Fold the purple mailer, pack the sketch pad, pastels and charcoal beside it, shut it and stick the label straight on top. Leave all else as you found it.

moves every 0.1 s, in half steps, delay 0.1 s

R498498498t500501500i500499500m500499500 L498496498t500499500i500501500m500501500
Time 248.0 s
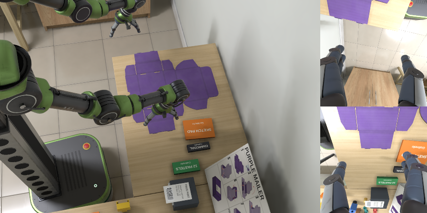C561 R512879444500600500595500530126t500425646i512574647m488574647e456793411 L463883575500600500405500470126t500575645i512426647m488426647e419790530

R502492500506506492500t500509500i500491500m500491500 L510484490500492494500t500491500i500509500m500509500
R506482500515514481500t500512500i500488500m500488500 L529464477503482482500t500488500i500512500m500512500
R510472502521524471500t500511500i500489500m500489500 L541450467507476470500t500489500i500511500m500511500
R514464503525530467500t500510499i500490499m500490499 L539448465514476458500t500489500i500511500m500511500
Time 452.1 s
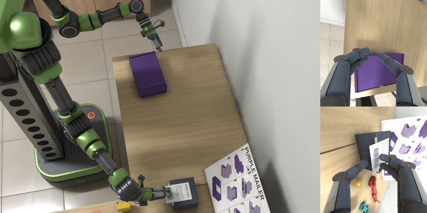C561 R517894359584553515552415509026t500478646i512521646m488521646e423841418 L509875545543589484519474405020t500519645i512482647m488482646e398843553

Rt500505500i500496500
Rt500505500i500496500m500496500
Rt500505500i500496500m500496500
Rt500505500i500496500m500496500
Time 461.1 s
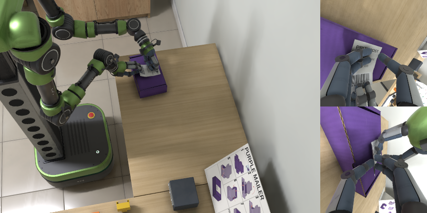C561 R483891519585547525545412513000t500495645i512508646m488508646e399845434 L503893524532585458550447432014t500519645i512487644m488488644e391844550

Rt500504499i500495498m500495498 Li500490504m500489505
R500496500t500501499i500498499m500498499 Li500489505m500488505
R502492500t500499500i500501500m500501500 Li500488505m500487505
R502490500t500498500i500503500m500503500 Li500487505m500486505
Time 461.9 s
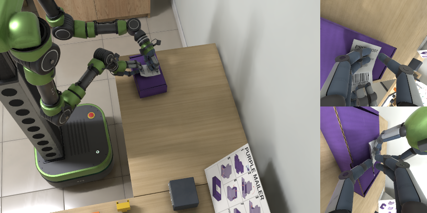C561 R483889520585547525545412513005t500489645i512511646m488512646e399845434 L503892524532585458550447432016t500519645i512486646m488486646e392844550

Rt500491500 Lm500483504
Rt500495500 Li500483504
Ri500501500 Lm500483504
Li500483504m500482504
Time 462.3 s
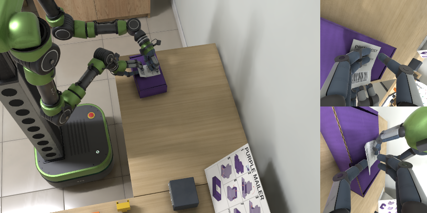C561 R483889520585547525545412513020t500479645i512516647m488516646e399845435 L503892524532585458550447432017t500519645i512485646m488485646e392844550

Rt500501500 Li500482505
R500502498t500502500 Lm500481505
Rt500503499 Li500481505
Lm500481504
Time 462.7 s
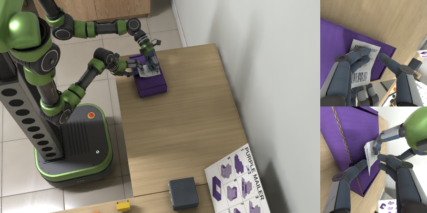C561 R483889520585547525545412513021t500478646i512517646m488517647e399845435 L503892524532585458550447432018t500519645i512484646m488484646e392844550

Rt500503499 Li500481504m500481504
Rt500503500 Lm500480504
L494520500500500502500i500480504
Rt500502500
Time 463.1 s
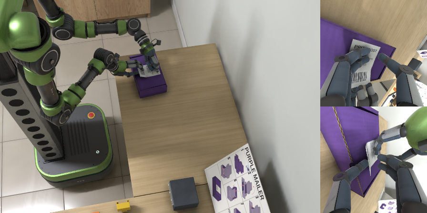C561 R483889519585547525545412513019t500481645i512517646m488517647e399845434 L503892524532585458550447432018t500519645i512484646m488484647e392844550

R498500498
R492500498t500501500 Li500479504m500479503
R486498495
R482498493
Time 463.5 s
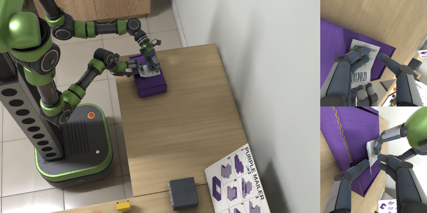C561 R483889519585547525545412513018t500482645i512517646m488517647e399845434 L504892524532585458550447432019t500519645i512483646m488483647e392844550

R480498493 L494522502
R476498493t500504499 Li500479504m500480504
R474496491
R472496491t500505498
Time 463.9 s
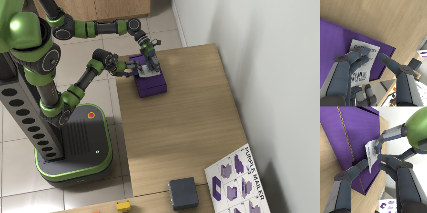C561 R482890519585546525545411513020t500479647i512517646m488517647e398845433 L503892523532585458550447432019t500519645i512483646m488482646e391844550

R472496491t500506497 Li500479505m500480504
R472496491t500504498
R484500495t500499500 Li500478505
hold
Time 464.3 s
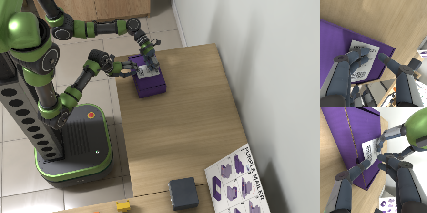C561 R477889517585547525545412513015t500484645i512517646m488517647e397845430 L503891523532585458550447432020t500519645i512482647m488481647e392844550

hold
R500500502 Li500479504
hold
Lm500482503
hold
Lm500482504
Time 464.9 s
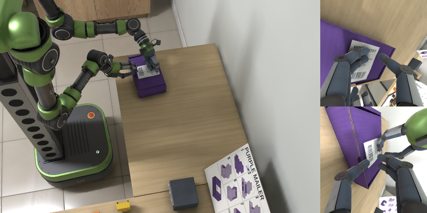C561 R476889517585547525545412513017t500482645i512517646m488517647e397845429 L503891523532585458550447432020t500519645i512482647m488481647e391844550

R504502502
R504502504
hold
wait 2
Lm500483503
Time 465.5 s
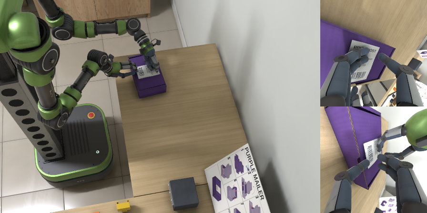C561 R476889517585547525545412513017t500482645i512517646m488517647e397845430 L503891523532585458550447432020t500519645i512482647m488481647e391844550

hold
R502498496 L498520502
R495482480500508500500 L498506502
R490466458500514500500 L492490500
R490454438500522500500 L476484495m500484503
R499452422500528500500 L454484490m500488503
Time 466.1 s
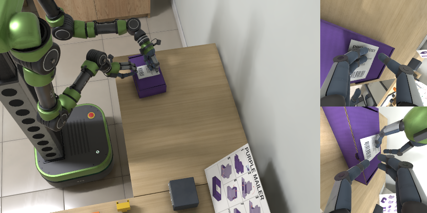C561 R476887515586547522545412511017t500482645i512517646m488517647e396845428 L503891523532585458550447432023t500519645i512479648m488478648e391845550

R515456414500530500500 L436488486i500487501m500494501
R529462409500532500500 L433492484498498500500i500493500m500499500
R541468407500532500500 L448504486i500499500m500508499
R547472406500534498500 L472516491i500506499m500512497
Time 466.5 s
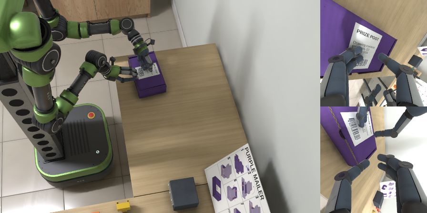C561 R478879500588547507547412503017t500482645i512517646m488517647e393844423 L494888521532585458551447432035t500519645i512465650m488468650e383846549

R549474408500534498500 L490524496500500500500i500513498m500512497
R547476412498532498500 L496530500i500514497m500508498
R532482437498522500500 Li500511498
R515490463 L498512500i500506499
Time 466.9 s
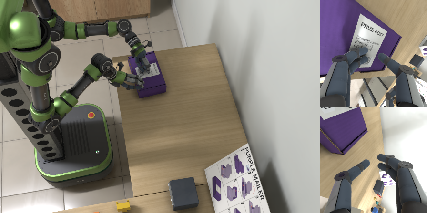C561 R486875485588547491547412495017t500482645i512517646m488517647e389843424 L492892521532585458551447432021t500519645i512481646m488481647e380846548

R505496486 L498490498i500502500
L494472496
L478468491i500499500
L460478489i500498501
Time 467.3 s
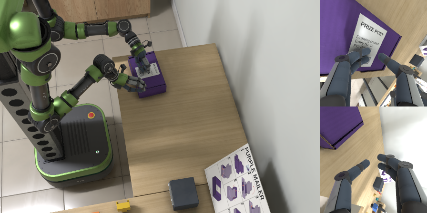C561 R488874482587547488547412494017t500482645i512517646m488517647e388843425 L492890520532585458551447432018t500519645i512485646m488482647e379846548

L460498489
L474514493i500498501
L490524498
L496528500i500499500
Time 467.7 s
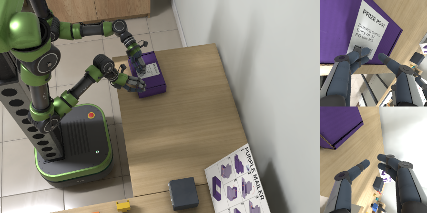C561 R488874482587547488547412494017t500482645i512517646m488517647e388843425 L487890519532585458551447432019t500519645i512483647m488482647e374846548

L498522500
L498512500
hold
Li500497501
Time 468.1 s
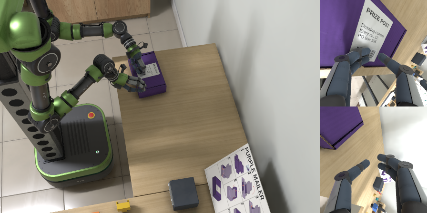C561 R488874482587547488547412494017t500482645i512517646m488517647e388843425 L487892519532585458551447432018t500519645i512485646m488484646e374846548

Li500496501
Lm500497501
Li500495501
Li500494502m500496501
hold
Li500494502
R496498498 Li500493502m500495501
hold
Li500492503m500495502
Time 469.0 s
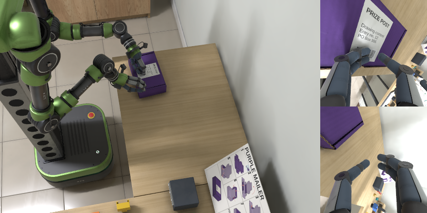C561 R487874482587547488547412494017t500482645i512517646m488517647e388843425 L487892519532585458551447432018t500519645i512484646m488483646e374846548

hold
Li500492503m500495502
hold
Li500491503
L498494502t500509500i500482502m500486501
L496470506t500513500i500475501m500479501
L493448522i500473500m500478500
